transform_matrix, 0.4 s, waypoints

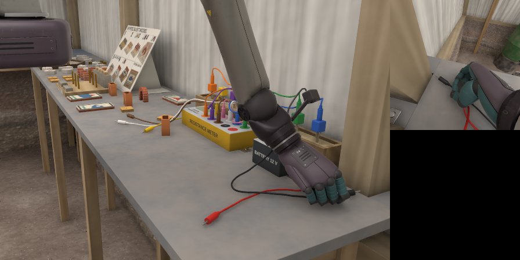R 566 -363 -1, 49 -4 -87, -8 -100 0, 0, tips 18 41 107, 19 51 108, 6 45 63, -10 43 56, -22 42 51. Base. Camera 28 -824 352, 43 85 -31, 89 -45 1
matrix: 0.871 -0.075 0.486 0.566 -0.064 -0.997 -0.040 -0.363 0.487 0.003 -0.873 -0.001; gripper: 0.000; thumb: 0.018 0.041 0.107; index: 0.019 0.051 0.108; middle: 0.006 0.045 0.063; ring: -0.010 0.043 0.056; little: -0.022 0.042 0.051
base: 0.000 0.000 0.000

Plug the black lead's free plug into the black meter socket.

matrix: 0.871 -0.084 0.484 0.568 -0.072 -0.996 -0.043 -0.364 0.486 0.003 -0.874 0.008; thumb: 0.018 0.033 0.106; index: 0.018 0.060 0.107; middle: 0.006 0.042 0.070; ring: -0.010 0.042 0.061; little: -0.021 0.039 0.056
